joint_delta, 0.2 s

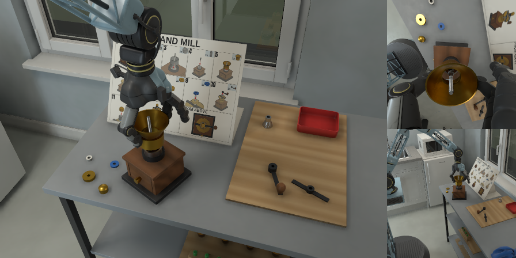R joints -9 28 -11 106 8 46 14, 696 2 175, 1 0 -100, 94 -35 0, 60, tips 0 -45 175, 30 95 176, 0 39 171, -30 95 176. Torso joints 520. Base. Camera 107 -351 769, 70 28 -66, 35 -94 -3

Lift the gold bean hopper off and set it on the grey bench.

R497481497488494532505485t500506500i500500500m500488497r500500500 B500500500
